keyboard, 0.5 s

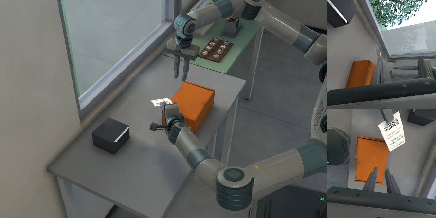R 77 1029 1387, -4 100 1, -90 -4 44, 28. L 3 1060 1232, -23 27 93, -6 -96 27, 0. Base. Camera 1236, 0 66 75, 100 0 0

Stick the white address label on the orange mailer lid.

L> d63 f2 w62 e26 x1
